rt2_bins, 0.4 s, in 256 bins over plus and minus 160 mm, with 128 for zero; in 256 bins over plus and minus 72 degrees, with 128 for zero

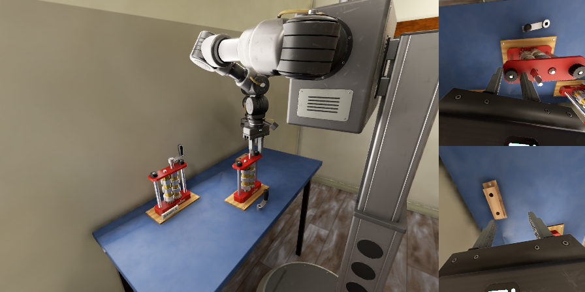R 491 -221 161, 0 1 -100, -100 1 0, 68. L 341 -24 193, 0 -1 -100, 31 95 0, 37. Base. Camera -82 707 553, 61 -70 -37, -76 -64 -5

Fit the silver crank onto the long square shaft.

0 128 128 128 128 128 128 97 106 130 142 128 128 153 168 128 128 128
